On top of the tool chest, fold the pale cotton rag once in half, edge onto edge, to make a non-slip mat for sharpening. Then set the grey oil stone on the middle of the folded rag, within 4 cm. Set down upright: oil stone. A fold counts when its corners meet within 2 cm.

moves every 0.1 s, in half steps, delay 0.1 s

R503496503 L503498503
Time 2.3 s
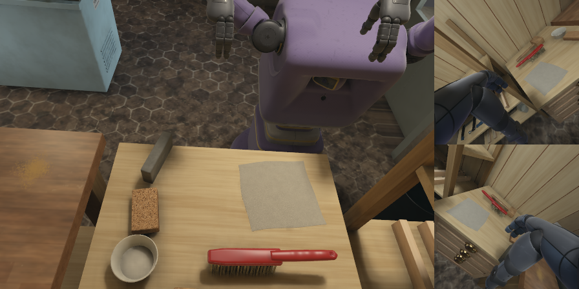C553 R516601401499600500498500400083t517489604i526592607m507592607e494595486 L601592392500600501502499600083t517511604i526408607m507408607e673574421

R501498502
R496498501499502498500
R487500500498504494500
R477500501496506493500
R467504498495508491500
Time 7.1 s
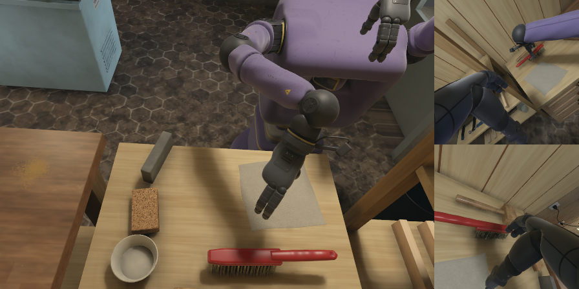C553 R545638317500600500438500422083t517489604i526592607m507592607e526610402 L601593392500600501502499600083t517511604i526408607m507408607e673574421

hold
R503496503
hold
R503498503t500504501i500495500m500495500
R500510500t500511501i500488500m500488500
R496526498i500488500m500488500
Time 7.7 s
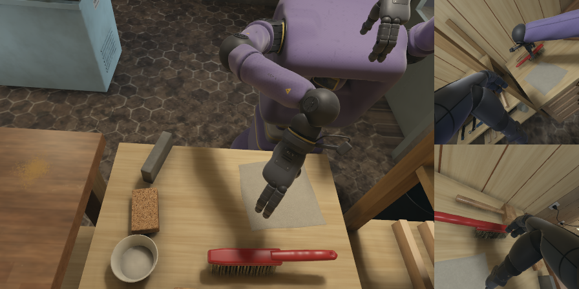C553 R545638317500600500438500422083t517490605i526591607m507591607e526610402 L601593392500600501502499600083t517511604i526408607m507408607e673574421

R495540497t500513500i500488500m500488500
R496548495t500512500i500488500m500488500
R496550495t500513500i500488500m500488500
R496550498t500513500i500488500m500488500e493522498
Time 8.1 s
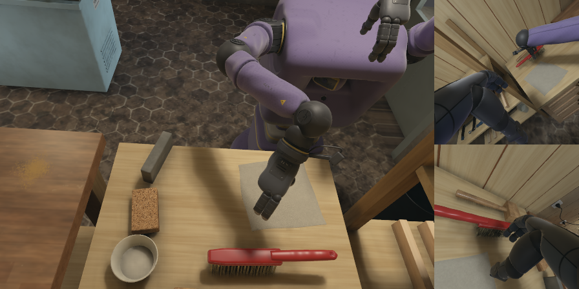C553 R544646316500600500438500422054t517505606i526575607m507575607e524614402 L601593392500600501502499600083t517511604i526408607m507408607e673574421

R497548500t500503500i500498500m500499500
R499544498497500500500t501511498i500493498m500497499
R500540497t500502500i500496500m500496500
R500534500t500502500
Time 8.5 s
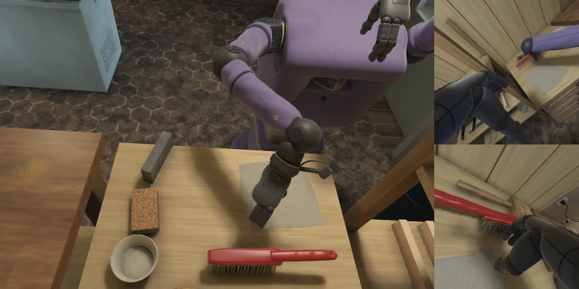C553 R543657315500600499438499422035t517516605i526566607m507566607e522619401 L601593392500600501502499600083t517511604i526408607m507408607e673574421

R500530503t500506500i500494499m500497500
R501524502t500501500i500499500m500499500
R501518502t500499500
R503516503
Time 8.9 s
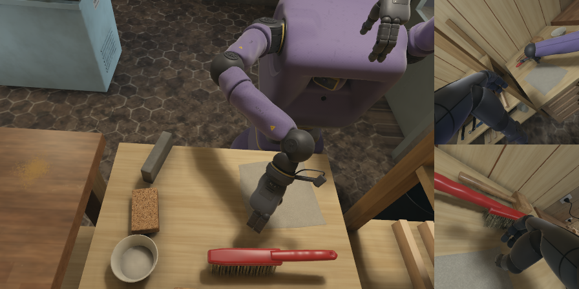C553 R542665314500600499438499422024t517521605i526561606m507561606e521623401 L601593392500600501502499600083t517511604i526408607m507408607e673574421

R500512503
R501508502
hold
hold
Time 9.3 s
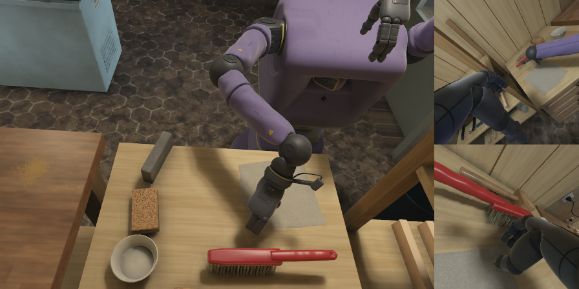C553 R542668314500600499437499422027t517518605i526561606m507561606e521624401 L601593392500600501502499600083t517511604i526408607m507408607e673574421

hold
R500498503
R500502503
R497506503
R497506503
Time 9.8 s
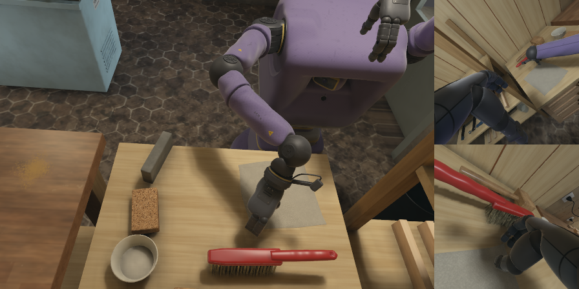C553 R542669314500600499437499422028t517518605i526561606m507561606e520625401 L601593392500600501502499600083t517511604i526408607m507408607e673574421

R498506501
R501506502
R503506503
R503506503e506498498
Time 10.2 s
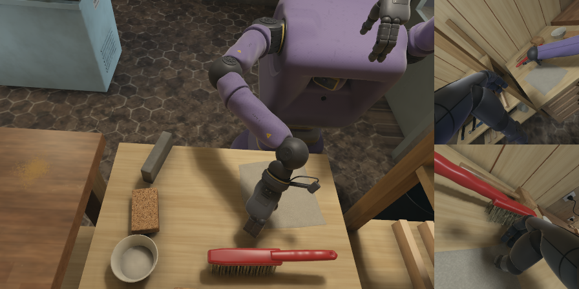C553 R541671314500600499437499422028t517518605i526561606m507561606e520626401 L601593392500600501502499600083t517511604i526408607m507408607e673574421

R503496503e506504495
hold
hold
hold
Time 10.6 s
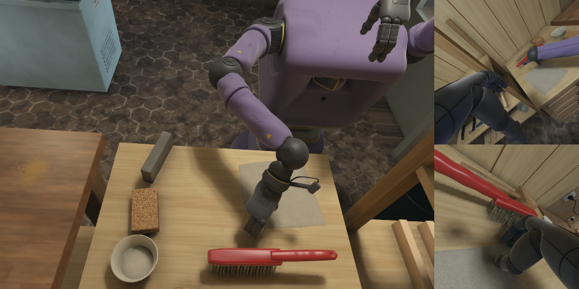C553 R542671314500600499437499422028t517518605i526561606m507561606e520626401 L601593392500600501502499600083t517511604i526408607m507408607e673574421

hold
Rt500500501
hold
R501500502
R501504502
R501506504
R501508504t500502500i500499500m500499500
Rt500505499i500498500
